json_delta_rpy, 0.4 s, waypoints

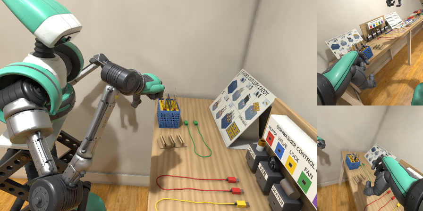R 408 -200 293, 8 48 -88, 73 57 38, 26, tips 16 18 106, 16 75 108, 6 44 74, -10 40 66, -22 39 59. L 303 284 122, 9 -48 -87, -76 53 -37, 19, tips 16 -23 107, 17 -71 108, 6 -43 74, -10 -41 66, -21 -40 59. Base. Camera 342 -846 583, 15 89 -43, 99 -13 7

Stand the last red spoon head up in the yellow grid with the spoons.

{"right": {"position": {"x": 0.1, "y": -2.3, "z": -2.0}, "rotation": {"roll": 1.2, "pitch": 0.8, "yaw": 0.3}, "thumb": {"thumb_x": 0.0, "thumb_y": 0.1, "thumb_z": -0.1}, "index": {"index_x": -0.2, "index_y": 0.0, "index_z": -0.1}, "middle": {"middle_x": 0.0, "middle_y": 0.1, "middle_z": -0.4}, "ring": {"ring_x": 0.0, "ring_y": -0.1, "ring_z": 0.1}, "little": {"little_x": 0.5, "little_y": 0.8, "little_z": -0.8}}, "left": {"position": {"x": 0.1, "y": 0.3, "z": -0.1}, "grip": 0.21, "thumb": {"thumb_x": 0.0, "thumb_y": 0.4, "thumb_z": -0.3}, "index": {"index_x": 0.0, "index_y": -0.1, "index_z": 0.0}, "middle": {"middle_x": 0.0, "middle_y": 0.0, "middle_z": 0.1}, "ring": {"ring_x": 0.0, "ring_y": 0.0, "ring_z": -0.5}, "little": {"little_x": 0.3, "little_y": 0.0, "little_z": 0.1}}, "base": {"forward": -0.1, "left": -0.1, "turn_left": 0.0}}
